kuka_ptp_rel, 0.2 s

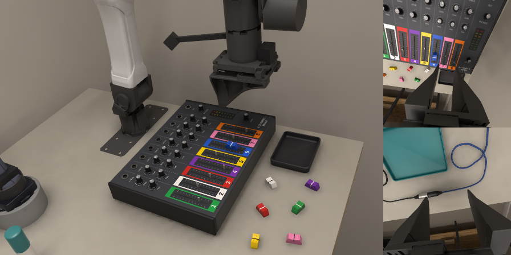R joints 0 26 71 84 88 -1, 399 -297 127, -2 4 -100, -2 100 4, 75. L joints 1 4 96 79 90 1, 311 295 138, 1 -1 -100, 0 100 -1, 30. Camera 585 -234 512, -46 67 -59, 87 48 -13

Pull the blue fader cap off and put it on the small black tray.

L: PTP_REL {A1 4.46, A2 3.30, A3 1.17, A4 -4.05, A5 0.10, A6 3.97}
